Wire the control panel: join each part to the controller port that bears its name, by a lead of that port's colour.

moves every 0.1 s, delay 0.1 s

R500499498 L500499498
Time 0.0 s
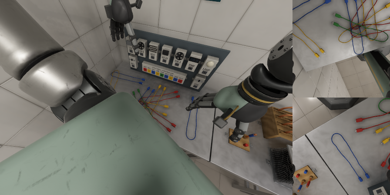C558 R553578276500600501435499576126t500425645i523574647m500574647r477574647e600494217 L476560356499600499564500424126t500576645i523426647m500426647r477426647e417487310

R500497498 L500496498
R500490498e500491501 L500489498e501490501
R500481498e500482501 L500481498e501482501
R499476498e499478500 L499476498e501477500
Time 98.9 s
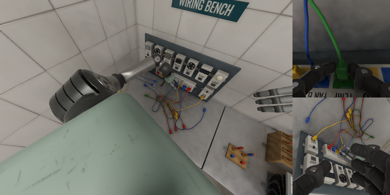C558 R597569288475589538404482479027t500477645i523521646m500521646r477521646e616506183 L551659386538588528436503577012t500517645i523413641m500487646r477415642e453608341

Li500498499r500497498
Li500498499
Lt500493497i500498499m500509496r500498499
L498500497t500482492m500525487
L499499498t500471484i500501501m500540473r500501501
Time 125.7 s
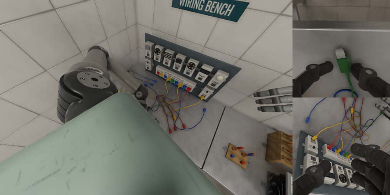C558 R597569288475589538404482479027t500477645i523521646m500521646r477521646e616506184 L501673313517598513427504568028t500525645i523407637m500479646r477410639e439576356

L512479512500500500500t500499500i500491493r500489491
L514483514t500497500i500493494r500492494
L510490510t500498500
Lr500497498
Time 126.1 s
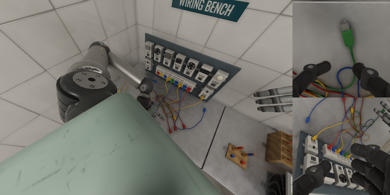C558 R597569288475589538404482479027t500477645i523521646m500521646r477521646e616506184 L506666319517598513427503568028t500524645i523400631m500478646r477398630e442573358

hold
L499499499i500498498
L499498500500501500500
L499493506500504500500i500498498
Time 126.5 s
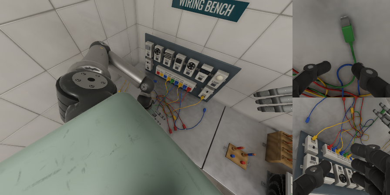C558 R597569288475589538404482479027t500477645i523521646m500521646r477521646e616506184 L506666319517598513427503568027t500524645i523403634m500478646r477397629e442572358

L498487515500508500500
L496481526500514500500i500498498
L494475537500520500500
L492474547500525500500
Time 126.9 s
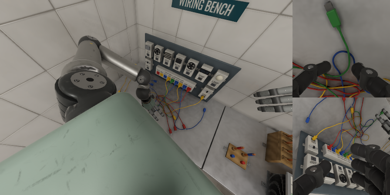C558 R597569288475589538404482479027t500477645i523521646m500521646r477521646e616506183 L505658330519598509442503581027t500523645i523405635m500478646r477397629e428563355

L492476556500530500500i500496496
L492482561501532499500
L491489563501534500500i500495496
L491498564501535500500
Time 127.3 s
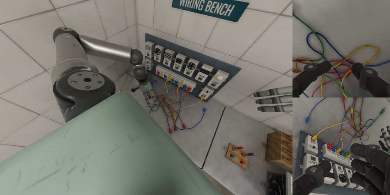C558 R597569288475589538404482479027t500477645i523521646m500521646r477521646e616506184 L501650356521598500485504599027t500523645i523405635m500478646r477397629e417555349

L492506563501534500500
L492514560501533500500i500496496
L492519557501532501500i500496496e533510517
L492523550501528501500
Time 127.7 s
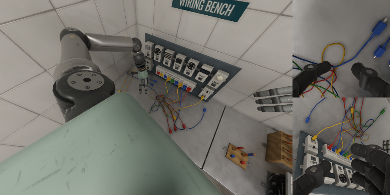C558 R597569288475589538404482479027t500477645i523521646m500521646r477521646e616506183 L497656382518598488534505594027t500523645i523401632m500478646r477397629e426558354

L494523543502523500500i500497498
L495521530502517501500
L497514519502511501500i500496496
L497507509501506500500i500498498
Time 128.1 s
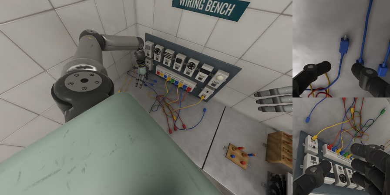C558 R597569288475589538404482479027t500477645i523521646m500521646r477521646e616506183 L496664396515598485557504582027t500523645i523399631m500478646r477397629e436561358

hold
hold
hold
L501506496
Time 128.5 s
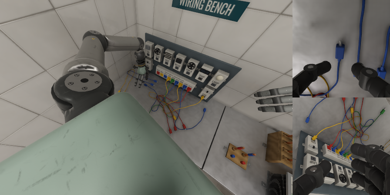C558 R597568288475589538404482479027t500477645i523521646m500521646r477521646e616506183 L495665398515598485559504580027t500523645i523398629m500478646r477397629e439562359

L502514494
L501519494501500501500
L501520495
L500518496
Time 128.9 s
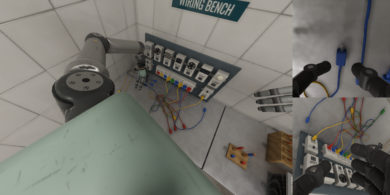C558 R597569288475589538404482479027t500477645i523521646m500521646r477521646e616506183 L496673396514598485559504580027t500523645i523398629m500478646r477397629e441565359

L499513497t500499500m500501500
L500507498t500495500m500504500
L500502499
L499502498m500504500
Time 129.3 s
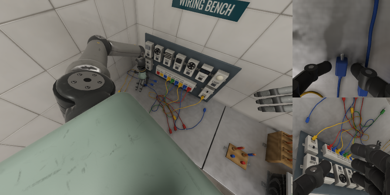C558 R597569288475589538404482479027t500477645i523521646m500521646r477521646e616506183 L496677396515598486559503581022t500521645i523398629m500481646r477397629e442567359

Lt500496500m500504500
Lt500496500m500504500
Lt500496500m500504500
L498501497t500496500m500505500
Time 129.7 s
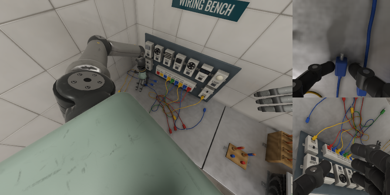C558 R597569288475589538404482479027t500477645i523521646m500521646r477521646e616506183 L496677396515598486559502581016t500519645i523398629m500485646r477397629e442567359

L498500497t500496500m500505500
L498498497t500501500m500502500
L498495497t500488495i500502502m500519491r500502501
L499490498t500475487i500506505m500536477r500504504
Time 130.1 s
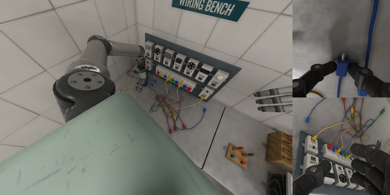C558 R597569288475589538404482479027t500477645i523521646m500521646r477521646e616506183 L496676395514598486559503581012t500518645i523398629m500488647r477398630e442566359

L500485498t500472485m500539474r500507505
L500482498t500478490i500506505m500530482r500506505
L500482499t500484494i500506505m500523489r500506505
L500489499t500485494i500507505r500507505
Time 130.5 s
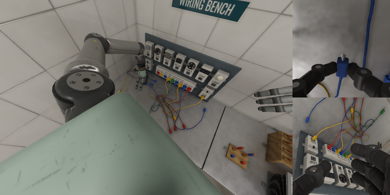C558 R597568288475589538404482479027t500477645i523521646m500521646r477521646e616506183 L496670395514598486559503581009t500516644i523404635m500488646r477405635e439564358

Lm500523488
Li500506504r500507504
Li500507504r500507504
L500498497500499500500i500507504r500507504
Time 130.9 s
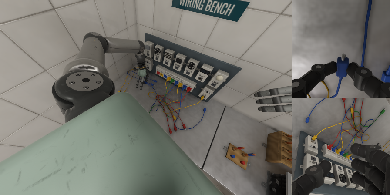C558 R597569288475589538404482479027t500477645i523521646m500521646r477521646e616506183 L496669395514598485559504581010t500516644i523412640m500488646r477413640e439564358

L498494490500495500500i500505503r500507504
L496491481500490499500i500504502r500506503
L493492470500484499500
L490494459500478500500
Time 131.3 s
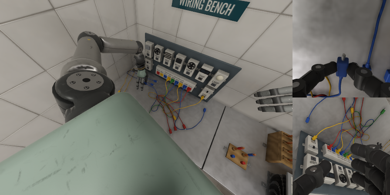C558 R597569288475589538404482479027t500477645i523521646m500521646r477521646e616506183 L495667390516598487550503587010t500516644i523417643m500488646r477419644e434562357

L488496449500472500500t500483492i500502501m500526486r500503501
L488497442500468499500t500479490i500502501m500531482
L487499439499467499500t500476488m500535478
L487500440499467499500t500473485i500502501m500539473
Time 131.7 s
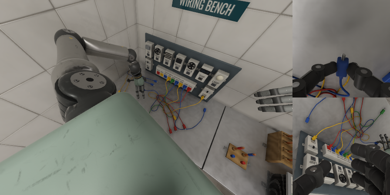C558 R597568288475589538404482479027t500477645i523521646m500521646r477521646e616506183 L489666365520598497504503600009t500516644i523420644m500488646r477422645e415555347

L488502442499468500500t500470482m500543468
L489506449499472500500t500468480m500546463
L490514464499481499500
L490521479499491499500t500469481
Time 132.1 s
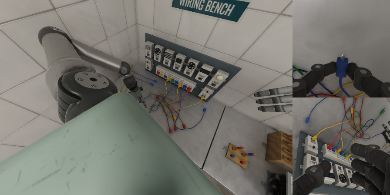C558 R597569288475589538404482479027t500477645i523521646m500521646r477521646e616506184 L484669345520598505464503593008t500514643i523421645m500488646r477423645e410553344

L491520490499497500500t500471483i500501500m500544466
L492515495500499500500t500479490m500533480r500501501
L495508498t500493497m500513495r500501500
L498503498t500501500i500499500m500501500r500500499
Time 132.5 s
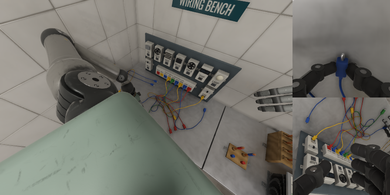C558 R597569288475589538404482479027t500477645i523521646m500521646r477521646e616506183 L481676342520598505461504592009t500515643i523422645m500488646r477423645e410554344

L500499499m500499500r500500499
L500498499r500499500
L500497499t500500499m500500499
L500497499t500503500m500499499
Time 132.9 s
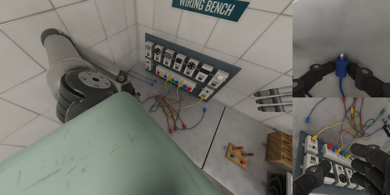C558 R597569288475589538404482479027t500477645i523521646m500521646r477521646e616506184 L481676342520598505461504592014t500517644i523421645m500485647r477422645e410554344

L500493499t500507500i500492496m500493499r500492496
L501489499t500509501i500487493m500492500r500486492
L505482501t500506501i500487492m500494500r500484490
L511477503t500503501i500490493r500487491
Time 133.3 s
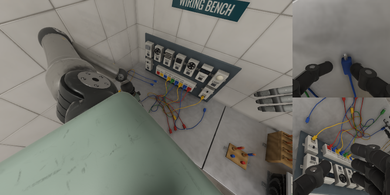C558 R597569288475589538404482479027t500477645i523521646m500521646r477521646e616506184 L482672343520598505461503592027t500524644i523410639m500479646r477412639e409552343

L517478505t500500501i500493494r500490493
L520483506i500491493
L514490504i500492493r500496497
L505496501t500499500r500496497
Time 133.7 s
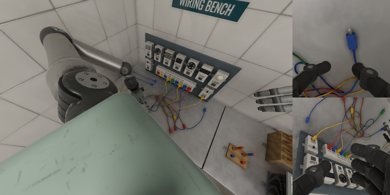C558 R597569288475589538404482479027t500477645i523521646m500521646r477521646e616506184 L489664345520598505461503592028t500524645i523400631m500478646r477402632e411553345

Li500498498
Li500496496
Li500496496r500498498
Lr500498499
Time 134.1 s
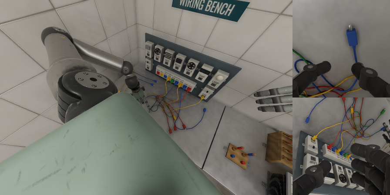C558 R597569288475589538404482479027t500477645i523521646m500521646r477521646e616506184 L489664345520598505461503592027t500524645i523401632m500478646r477399630e411553345

L501496502500502500500i500496496
L503490507501504499500i500496496
L506483516501508497500i500496496
L508477524501513496500
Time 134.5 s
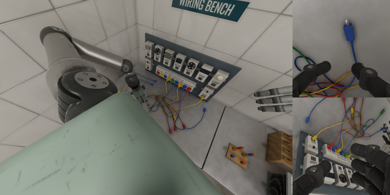C558 R597569288475589538404482479027t500477645i523521646m500521646r477521646e616506184 L490662348521598505465503594027t500523645i523401632m500478646r477397629e411553344

L511474534502517495500
L515475544502522493500
L517482552501525491500i500496496
L518492556500527490500
